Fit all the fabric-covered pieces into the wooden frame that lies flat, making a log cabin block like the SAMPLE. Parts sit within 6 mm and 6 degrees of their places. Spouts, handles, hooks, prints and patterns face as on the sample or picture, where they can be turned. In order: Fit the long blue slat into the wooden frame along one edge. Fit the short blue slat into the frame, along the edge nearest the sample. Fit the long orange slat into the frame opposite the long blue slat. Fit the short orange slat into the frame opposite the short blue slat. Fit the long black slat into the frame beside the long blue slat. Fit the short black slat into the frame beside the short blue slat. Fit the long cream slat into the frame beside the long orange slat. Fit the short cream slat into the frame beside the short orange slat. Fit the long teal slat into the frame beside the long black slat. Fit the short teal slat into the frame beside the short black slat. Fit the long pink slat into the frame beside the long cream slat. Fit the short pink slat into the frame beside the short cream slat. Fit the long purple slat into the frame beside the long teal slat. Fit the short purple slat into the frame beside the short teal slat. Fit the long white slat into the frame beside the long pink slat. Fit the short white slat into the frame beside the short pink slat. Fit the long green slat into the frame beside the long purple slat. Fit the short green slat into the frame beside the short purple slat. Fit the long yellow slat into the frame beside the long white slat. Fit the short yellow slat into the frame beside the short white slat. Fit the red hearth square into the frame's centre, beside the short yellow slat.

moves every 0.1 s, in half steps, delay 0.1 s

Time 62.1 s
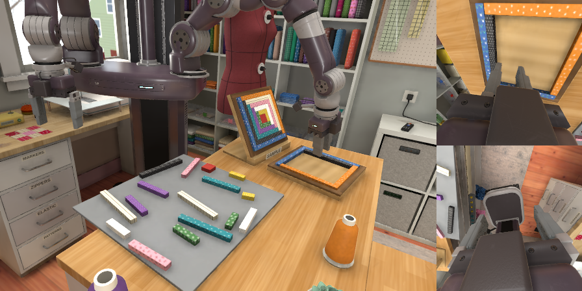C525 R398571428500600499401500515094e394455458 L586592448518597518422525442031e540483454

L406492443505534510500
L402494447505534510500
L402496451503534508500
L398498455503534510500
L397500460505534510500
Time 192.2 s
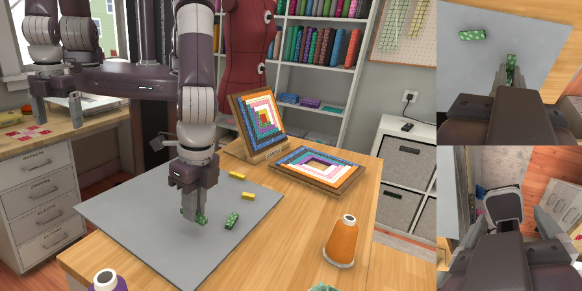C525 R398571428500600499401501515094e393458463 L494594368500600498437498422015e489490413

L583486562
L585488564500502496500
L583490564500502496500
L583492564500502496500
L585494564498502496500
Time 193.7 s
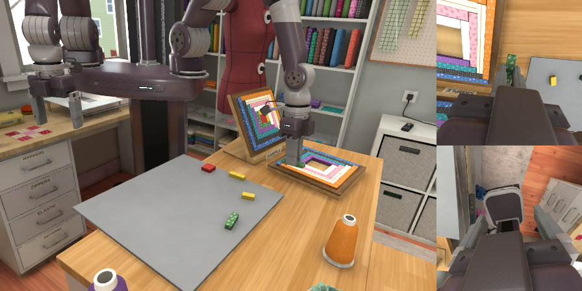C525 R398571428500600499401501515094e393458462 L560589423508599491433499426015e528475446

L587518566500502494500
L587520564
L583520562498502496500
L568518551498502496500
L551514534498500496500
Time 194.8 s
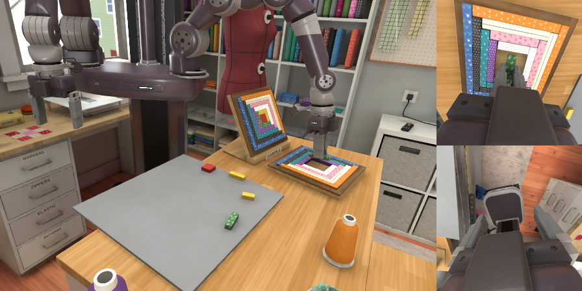C525 R398571428500600499401501515094e393458462 L587594445513598487431500428015e543483462

L506522498
L504528498
L502520498
L498510500502498502500
L498510498507498508500
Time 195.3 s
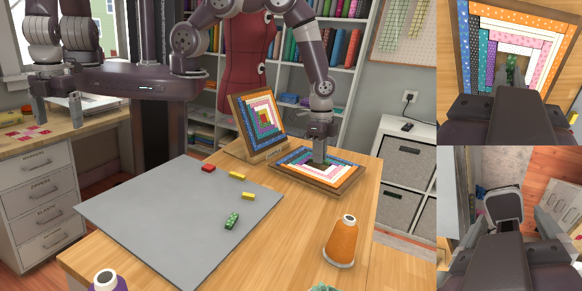C525 R398571428500600499401500515094e393458462 L587599445513598487431500428015e545487462

L502514496513500513500
L504516496515500517500
L504516496515500517500
L504514498511500509500
L504512498504500504516
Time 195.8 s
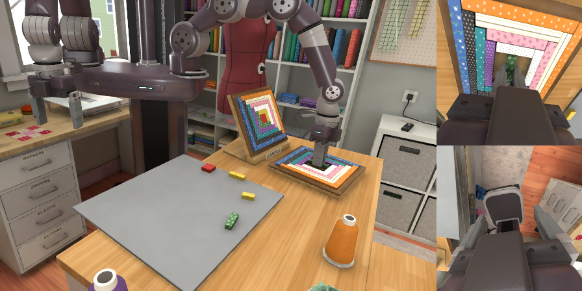C525 R398571428500600499401501515094e393458462 L586601445501600498432499427015e547492459

hold
hold
hold
L504504498502500498500
L502500498511500489500
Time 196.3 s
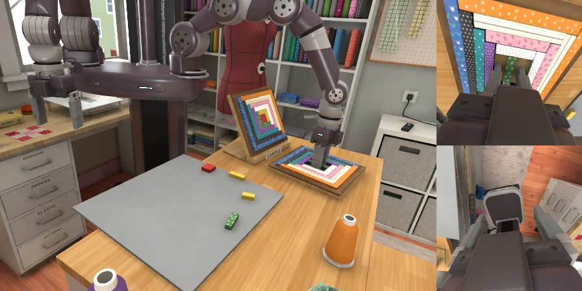C525 R398571428500600499401501515094e393458462 L587602445500600500432500427031e548493458

L502496498521500482500
L502496496524500478500
L504500496524500478500
L506502500515500485500
L510502505
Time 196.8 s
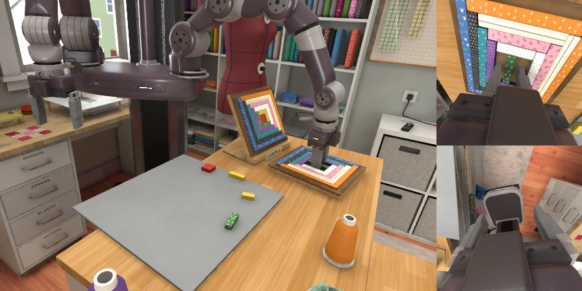C525 R398571428500600499401500515094e393458462 L587601445515598516433522429031e543491452

L515504513
L519504517
L519504517
L519504515
L515504511
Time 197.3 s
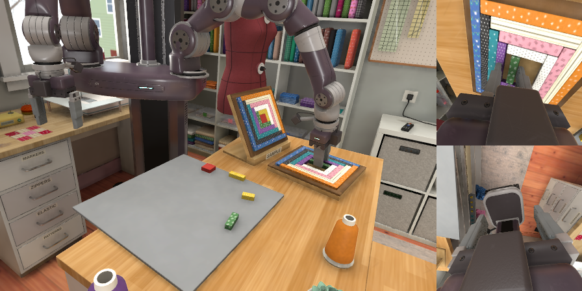C525 R398571428500600499401501515094e393458462 L590601449517597518434525429031e544492453

L510504505
hold
hold
hold
hold
hold
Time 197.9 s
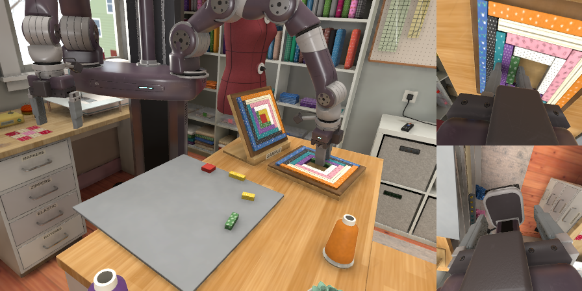C525 R398571428500600499401501515094e393458462 L592601451517597518434525429031e545492455

L504504500
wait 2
L497500492
L493494486
L493480486
L493468488500502500500
L485470481500508502500
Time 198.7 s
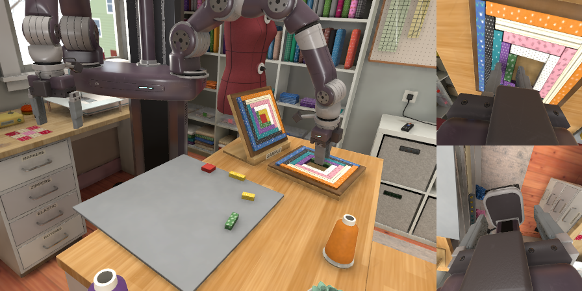C525 R398571428500600499401500515094e393458462 L590598449518597518434525429031e543490454

L472480470502516506500
L452486449503524510500
L435484431501532512500
L426486425499536512500
L424488423499536512500
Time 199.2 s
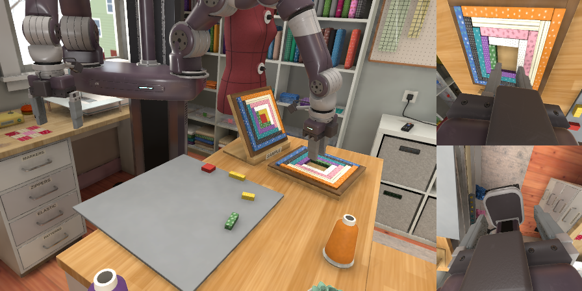C525 R398571428500600499401500515094e393458462 L579591439516597516421522442031e536482449

L424492423499536512500
L422496422499536512500
L422500420499536510500
L422502420497538510500
L424506421497538510500
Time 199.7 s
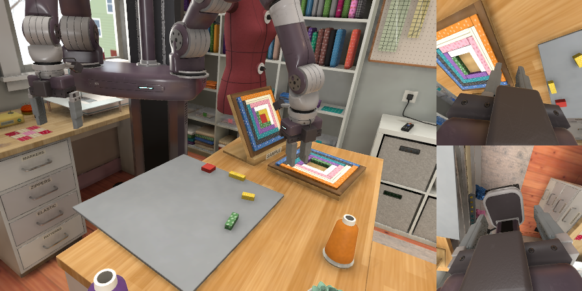C525 R398571428500600499401500515094e393458462 L558588418511599511405514472031e525478438

L422510422497538510500
L422514422497536510500
L424516419497538510500
L424520419495538508500
L424526421495538508500
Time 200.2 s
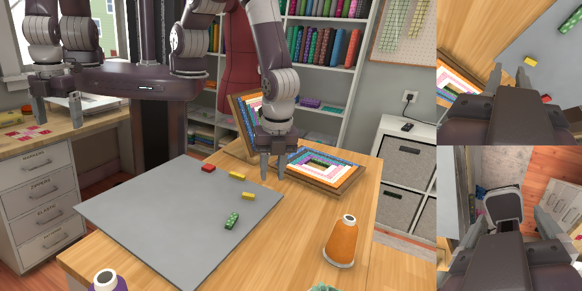C525 R398571428500600499401500515094e393458462 L537589398507600506400506506031e513479428

L424528421495536508500
L426528423495536508500
L441526436494530506500
L458522453496522504500
L478514472
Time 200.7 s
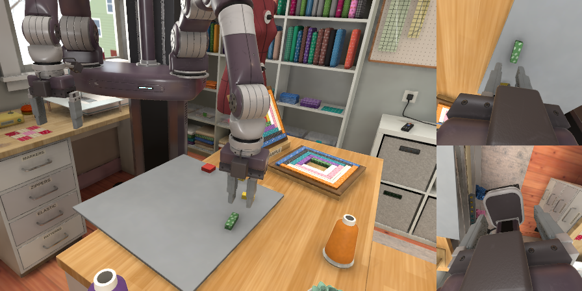C525 R398571428500600499401500515094e393458463 L517595380502600501407501538031e503487418

hold
hold
hold
L502522494498500502500
L501536492
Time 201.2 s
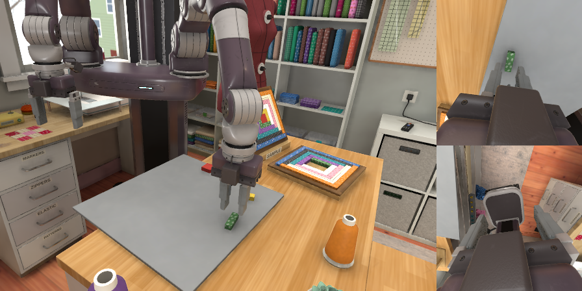C525 R398571428500600499401501515094e393458463 L514596377501600500409501542031e502489416

L504538494
L504532494
L502524496
L502516496
L502508496
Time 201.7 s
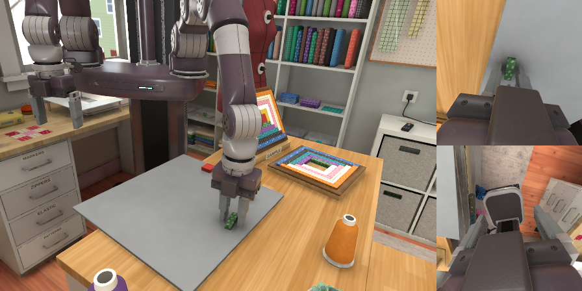C525 R398571428500600499401501515094e393458463 L514604376500600499409500542031e502495415

hold
hold
L502504496500500500469
hold
hold
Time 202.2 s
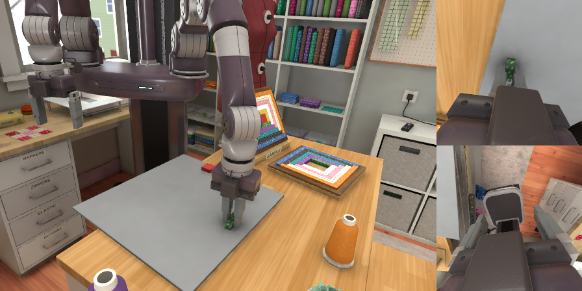C525 R398571428500600499401501515094e393458463 L514604376500600499409501542015e502495414

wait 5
L502504494
hold
hold
hold
L502494496
L502480496
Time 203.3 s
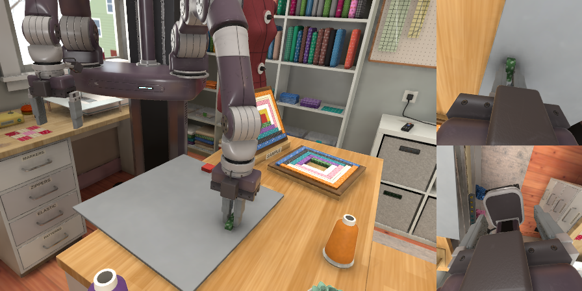C525 R398571428500600499401501515094e393458463 L514604376500600499409501542015e502495414

L502464496
L504458500
L517468511500502500500
L532482526500504500500
L551486544502506500500
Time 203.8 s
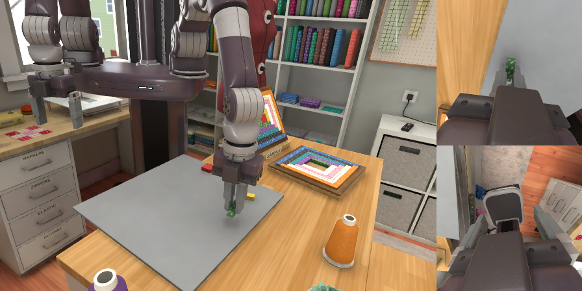C525 R398571428500600499401501515094e393458463 L515595377500600498410501543015e502487417

L566484557502508500500
L573484565502510500500
L575486567502510500500
L575490569502510500500
L573494569502510498500
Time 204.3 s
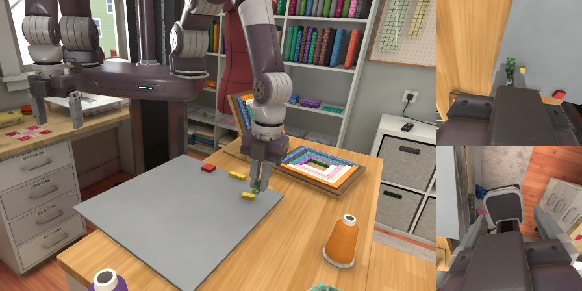C525 R398571428500600499401501515094e393458462 L532590393500600498413501549015e513480427

L573496567502510498500
L575498567502508500500
L575504567504508500500
L575508567502510498500
L577510568502510498500
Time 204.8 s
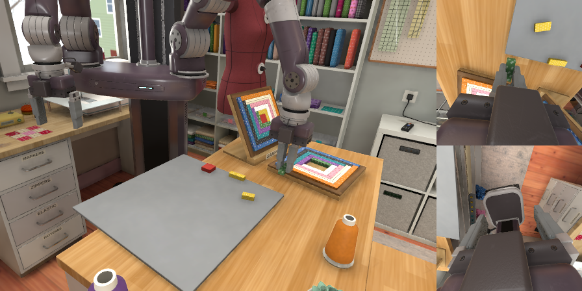C525 R398571428500600499401501515094e393458462 L551588412500600499418500557015e525477439

L577512570502510500500
L575516569502510500500
L575520567502508498500
L577522566502508498500
L575524565502510498500
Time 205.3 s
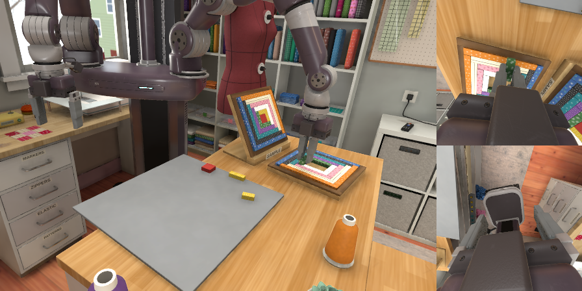C525 R398571428500600499401501515094e393458462 L571591431500600500423500564015e537480450

L560522552502508498500
L543518537502506498500
L523512518
hold
L504504498
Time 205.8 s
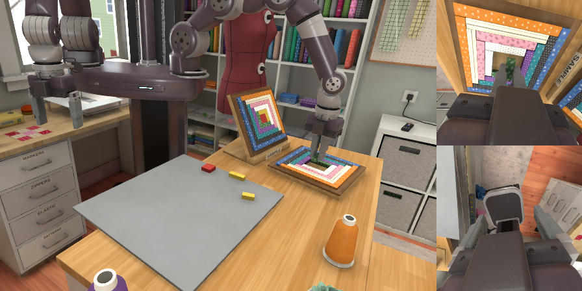C525 R398571428500600499401501515094e393458462 L584594444501600500427501569015e544486457

hold
hold
hold
L504516498
L504528498
L504534498
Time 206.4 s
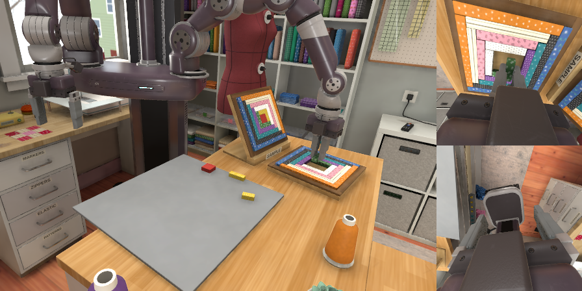C525 R398571428500600499401501515094e393458462 L584595444501600501427500569015e545486457

L504532498
L504524498
L504514498
L502512498
L502512498500500502516
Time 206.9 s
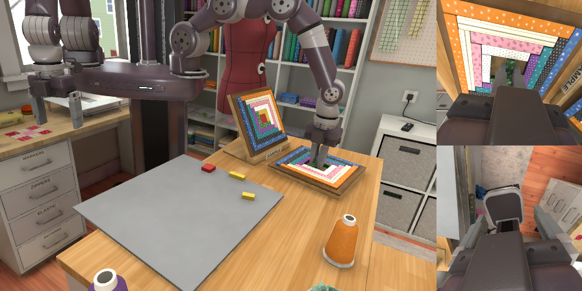C525 R398571428500600499401501515094e393458462 L584601444501600501427500569015e546491457

hold
hold
hold
hold
L502500496509500509500
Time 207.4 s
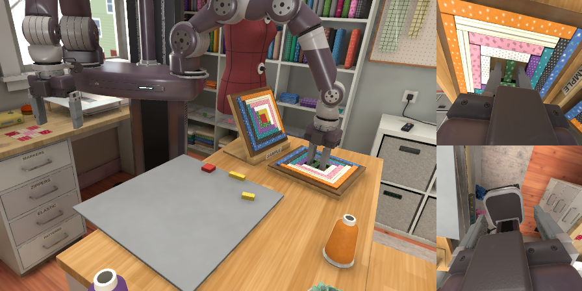C525 R398571428500600499401500515094e393458462 L584602444500600500427500569031e547492457

L502496496518500521500
L504496496522500526500
L504500498522500524500
L498502502515500515500
L494504506
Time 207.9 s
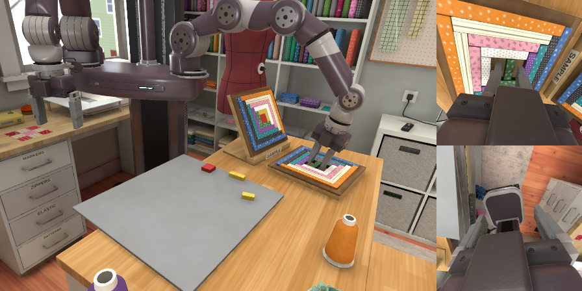C525 R398571428500600499401501515094e393458462 L584601444483597516429476567031e549499453

L489504511
L485504513
L485504513
L487504513
L491504511
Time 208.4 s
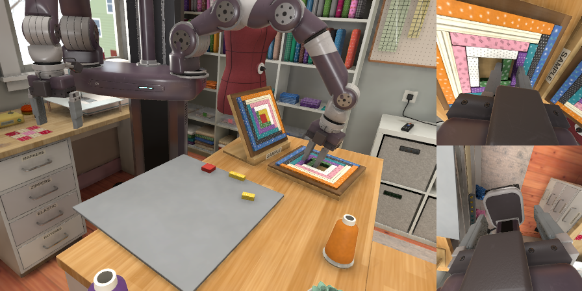C525 R398571428500600499401500515094e393458462 L580601447482597517429475566031e549498454

L496504504
L500504500
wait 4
L502504500
hold
hold
L508500493
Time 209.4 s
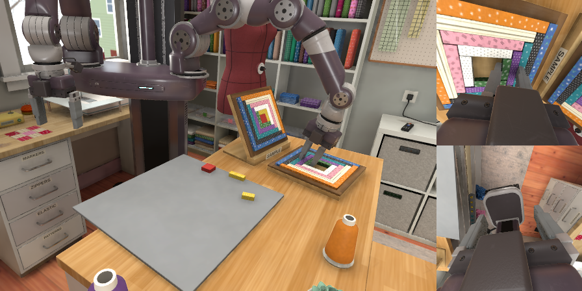C525 R398571428500600499401500515094e393458462 L579601449482597517429475566031e548496455

L513494487
L511480487
L503468490500498500500
L497472488500492498500
L495484482502486496500
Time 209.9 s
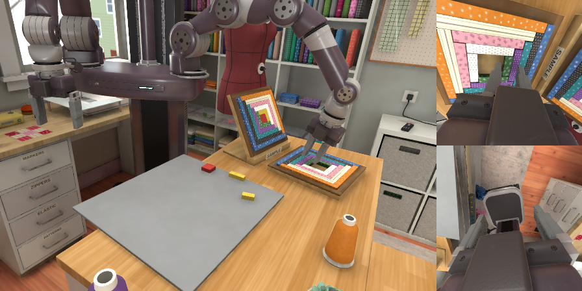C525 R398571428500600499401500515094e393458462 L580596447482597517429475566031e547493454

L486492473504476494500
L479492461503468492500
L473492460501466492500
L469492460501464492500
L469494462501464492500
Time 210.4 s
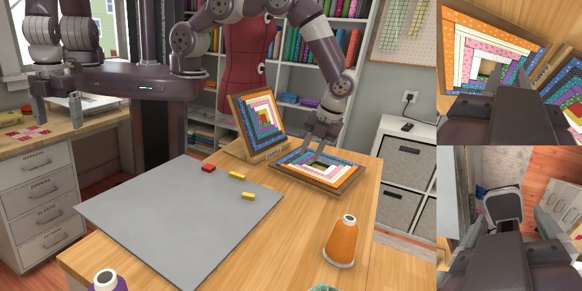C525 R398571428500600499401500515094e393458462 L574592440485598515414480547031e543488451

L469494462501466492500
L465496464502466494500
L463498467502464494500
L462498469502464494500
L460500471500464494500
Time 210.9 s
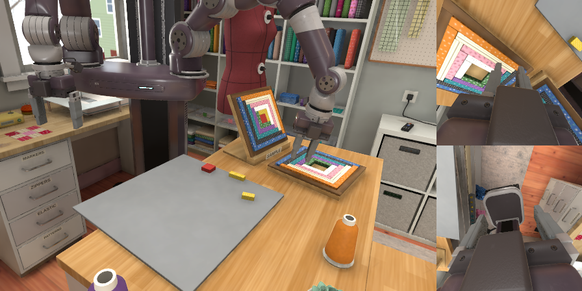C525 R398571428500600499401500515094e393458462 L565590431488599511402487516031e536482446

L458502475500466494500
L458504477500466494500
L456504481500464494500
L455506483500464494500
L455508487500464494500
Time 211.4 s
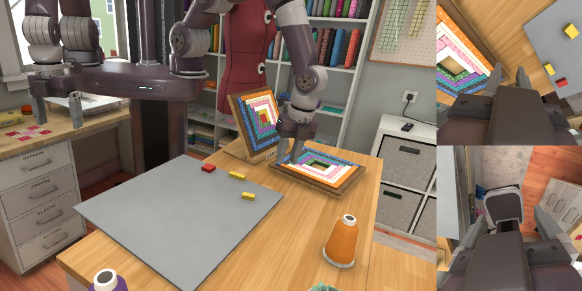C525 R398571428500600499401500515094e393458462 L552589425492599508402493483031e529478443

L453510489500464496500
L453512493498464496500
L454514495498464496500
L454512499500464496500
L454514501500464496500
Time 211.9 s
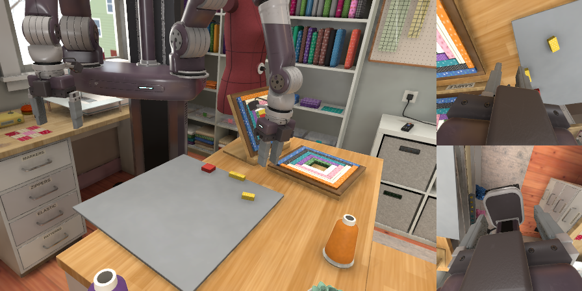C525 R398571428500600499401500515094e393458462 L539591423495600504413498451031e522475441

L456516503498464496500
L456516505496466496500
L454518507498466496500
L458518507498466496500
L466516507498470498500
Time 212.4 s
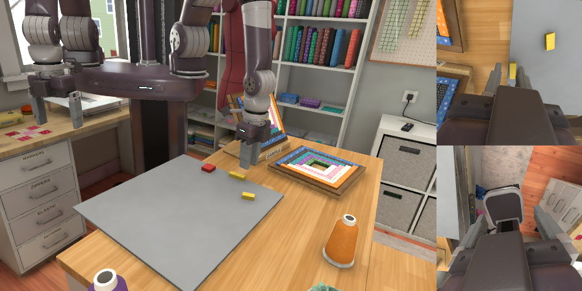C525 R398571428500600499401500515094e393458462 L526594425499600501434500425031e515474439

L478512506498478500500
L488508503
L498504498500498500500
hold
hold
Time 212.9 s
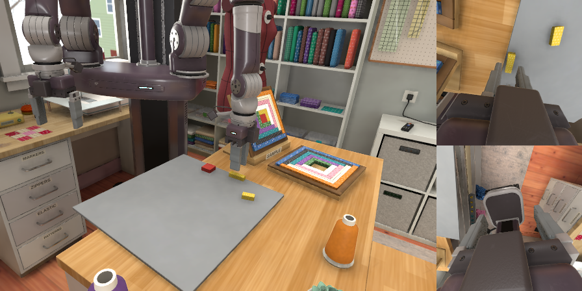C525 R398571428500600499401500515094e393458462 L520596427500600499447499415031e513474437

L500520494
L499534492
L501536492
L502530496
L502522498
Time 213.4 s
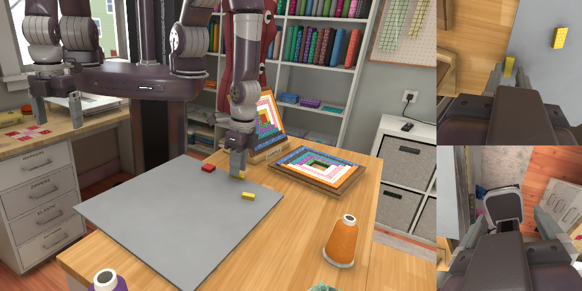C525 R398571428500600499401501515094e393458462 L520601426500600499447499415031e514478435

L502514496
hold
L504504496
L504502496500500500469
hold
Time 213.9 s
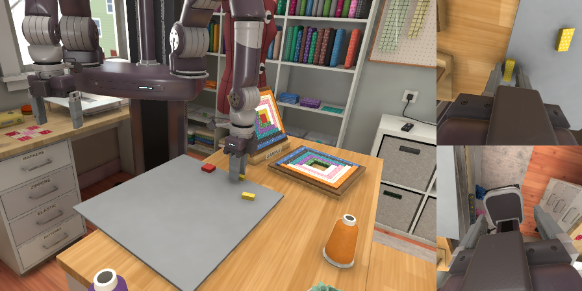C525 R398571428500600499401501515094e393458462 L520604426500600499447499415031e515481434

hold
hold
hold
hold
L502492498
L502478498
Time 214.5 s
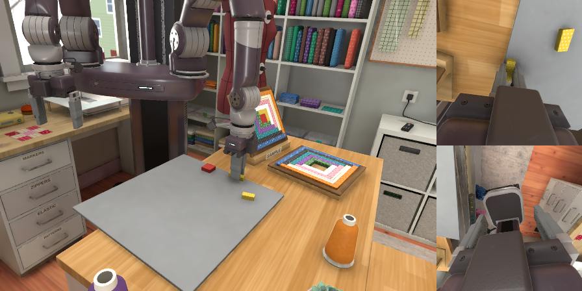C525 R398571428500600499401500515094e393458462 L520604426500600499447499415015e515481434

L502464496
L506456496502500500500
L523462492502502500500
L546476493502504500500
L576480492500506500500
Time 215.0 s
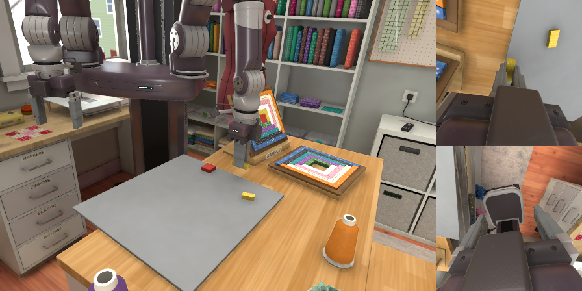C525 R398571428500600499401501515094e393458462 L523594426500600499446499416015e513473438

L596480495500508500500
L606482502500508500500
L609486508502508498500
L611492514502508498500
L610500520502508498500
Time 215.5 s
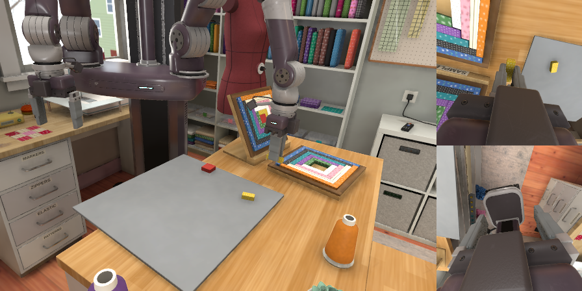C525 R398571428500600499401501515094e393458462 L549588427500600499440499420015e524472445

L606510528500508498500
L605518534500510498500
L601524539500510498500
L595528543502508498500
L577528538502506498500
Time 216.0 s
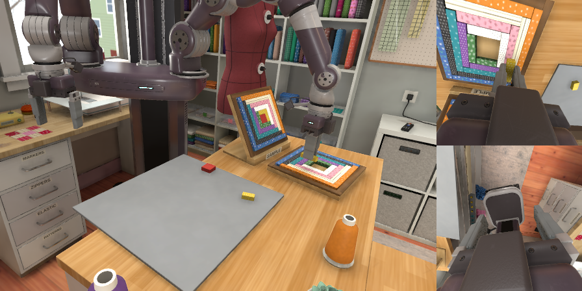C525 R398571428500600499401501515094e393458462 L577591436499600499433499425015e538481453

L554524528
L529516514500502498500
hold
hold
hold
